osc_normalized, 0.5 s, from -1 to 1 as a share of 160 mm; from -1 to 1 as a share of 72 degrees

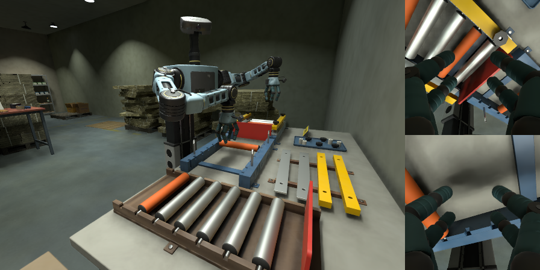R 323 -63 106, 0 1 -100, -14 -99 -1, 45, tips 19 -31 131, 19 31 131, -19 31 131, -19 -31 131. L 333 420 260, 0 0 -100, 78 -62 0, 40, tips 19 28 131, 19 -28 131, -19 -28 131, -19 27 131. Base. Camera 814 -773 379, -65 70 -28, 74 67 -3

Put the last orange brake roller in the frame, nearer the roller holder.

[0.052, -0.697, 0.005, 0.000, -0.002, -0.270, 0.19, 0.000, 0.000, 0.000, 0.000, 0.000, 0.000, 0.000, 0.000, 0.000, 0.000, 0.000, 0.000, 0.000, 0.000, 0.000, 0.000, 0.000, 0.000, 0.28, 0.000, 0.000, 0.000, 0.000, 0.000, 0.000, 0.000, 0.000, 0.000, 0.000, 0.000, 0.000, 0.000, 0.000, 0.000]
